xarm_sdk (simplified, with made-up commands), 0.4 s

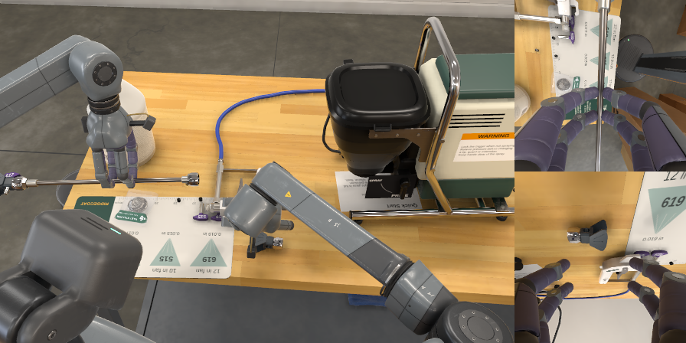R 640 55 92, 57 19 -80, -32 95 0, 98, tips 22 -59 176, 22 58 176, -22 58 176, -22 -58 176. L 516 325 230, -17 -7 -98, -90 -40 18, 3, tips 22 11 175, 22 -11 175, -22 -12 175, -22 10 175. Camera -63 -275 1090, 61 29 -74, 40 -91 -2
right.set_servo_cartesian([639.9, 54.9, 91.5, -180.0, 37.0, -161.2])
right.set_gripper_position(549)
right.move_thumb(22.4, -58.9, 176.0)
right.move_index(22.1, 58.0, 176.4)
right.move_middle(-22.1, 58.1, 176.1)
right.move_ring(-22.1, -58.2, 175.8)
left.set_servo_cartesian([516.1, 324.6, 229.6, 169.6, 0.2, -66.2])
left.set_gripper_position(18)
left.move_thumb(21.9, 11.1, 174.7)
left.move_index(22.1, -11.2, 175.0)
left.move_middle(-22.1, -11.7, 174.8)
left.move_ring(-22.1, 10.5, 174.8)

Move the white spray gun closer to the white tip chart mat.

right.set_servo_cartesian([637.9, 53.1, 93.0, -175.3, 35.7, -153.0])
right.set_gripper_position(524)
right.move_thumb(22.4, -51.7, 176.0)
right.move_index(22.1, 53.9, 176.3)
right.move_middle(-22.1, 53.2, 176.0)
right.move_ring(-22.1, -52.7, 175.7)
left.set_servo_cartesian([516.1, 325.0, 230.6, 169.6, 0.6, -66.2])
left.set_gripper_position(0)
left.move_thumb(21.7, -18.6, 157.3)
left.move_index(22.1, 31.4, 147.5)
left.move_middle(-22.1, 31.2, 144.9)
left.move_ring(-22.1, -30.0, 148.3)
